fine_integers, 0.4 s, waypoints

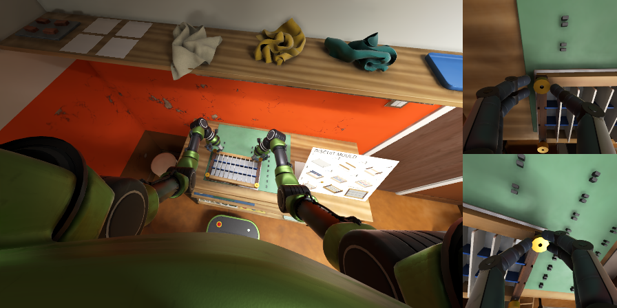R 558 -96 883, 4 -10 -99, 40 -91 11, 16, tips 0 -19 145, 12 11 146, -12 17 147. L 567 211 890, 0 2 -100, -15 -99 -2, 31, tips 0 25 145, 12 -23 146, -12 -23 147. Base. Camera 100 13 1789, 45 8 -89, 18 -98 0
55837,-9643,88345,29704,6159,208,1608,0,-1922,14464,1151,1123,14574,-1152,1670,14676,56711,21134,88992,-31121,2423,64,3119,0,2511,14535,1152,-2315,14638,-1151,-2321,14690,0,0,0

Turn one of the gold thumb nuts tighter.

55764,-9660,88463,28561,-10898,-504,154,0,-618,13959,1152,201,14184,-1151,345,14190,56678,20968,88888,-27749,-14781,55,3067,0,2473,14528,1152,-2257,14626,-1151,-2331,14685,-5,-11,-3
